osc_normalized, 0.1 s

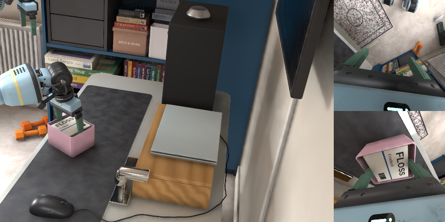R 352 -623 850, 18 5 -98, -29 96 0, 98. L 430 -41 997, 0 0 -100, 0 100 0, 110. Camera -185 -1831 1688, 54 68 -50, 81 -58 9

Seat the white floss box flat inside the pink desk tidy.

[0.001, 0.000, -0.015, 0.000, 0.000, 0.000, -0.68, 0.000, 0.000, 0.000, 0.000, 0.000, 0.000, -1.00]
